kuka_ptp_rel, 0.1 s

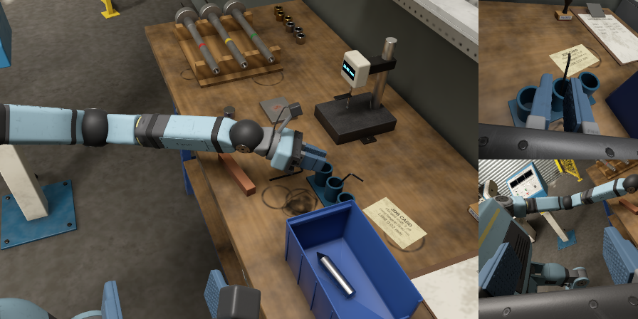R joints 39 40 1 126 -57 76 -3, 418 -251 415, -2 99 -13, 95 -2 -31, 94. L joints 50 25 -49 79 -144 27 19, 821 139 103, 83 -49 -27, -49 -87 8, 16. Torso joints 314. Camera 418 -479 816, 23 67 -70, 94 -34 -1

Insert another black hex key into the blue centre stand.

L: PTP_REL {A1 0.69, A2 0.30, A3 0.13, A4 0.47, A5 0.56, A6 4.71, A7 1.33}
